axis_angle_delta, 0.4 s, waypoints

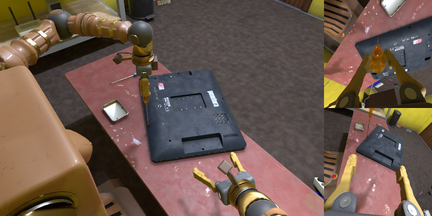R 434 -180 220, 27 84 -47, 96 -25 9, 100. L 442 176 246, 1 0 -100, 51 86 1, 31. Camera 111 -383 846, 39 55 -74, 81 -59 -1

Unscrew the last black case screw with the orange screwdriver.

right position: 0.0 0.0 0.0; rotation: -0.29 0.66 0.70 0.1
left position: -0.1 0.1 -0.4; rotation: -0.01 0.00 1.00 60.6; gripper: 2.2
